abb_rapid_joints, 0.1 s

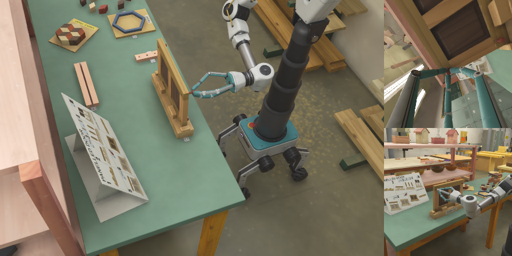R joints 32 8 -93 86 -57 -88 -18, 553 117 239, 100 -3 -2, 2 87 -50, 8, tips 0 -9 200, 9 7 200, -10 6 200. Torso joints 525. Base. Camera 1004 1026 1374, -26 -53 -80, -93 37 6
MoveAbsJ [31.6,8.3,-93.4,85.7,-57.5,-87.9,-17.6], vmax, fine, tool0;
g_MoveTo 8.4;
Set_thumb [0.0,-9.5,199.9];
Set_index [8.7,6.8,200.0];
Set_middle [-9.5,6.0,200.2];
Set_torso [524.6];
Set_base [0.0,0.0,0.0];

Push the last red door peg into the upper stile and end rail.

MoveAbsJ [32.0,8.5,-92.2,87.1,-54.9,-87.1,-19.6], vmax, fine, tool0;
g_MoveTo 0.0;
Set_thumb [0.0,4.8,194.8];
Set_index [-6.6,-2.8,193.1];
Set_middle [5.9,-3.8,193.3];
Set_base [0.1,0.0,0.0];
